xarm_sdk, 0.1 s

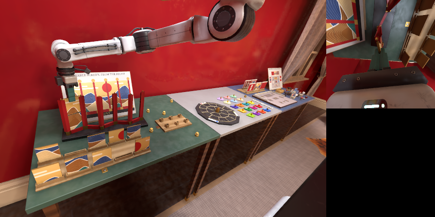R 755 455 209, -1 -1 -100, -96 -28 1, 4. Base. Camera -22 456 570, 72 -51 -47, -52 -85 13
arm.set_servo_cartesian([754.9, 455.3, 209.1, 179.6, -0.2, -73.7])
arm.set_gripper_position(36)
base.move(0.0, 0.0, 0.0)

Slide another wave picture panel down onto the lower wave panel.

arm.set_servo_cartesian([755.1, 455.4, 204.7, 179.7, -0.2, -73.6])
arm.set_gripper_position(0)
base.move(0.1, -0.1, 0.0)
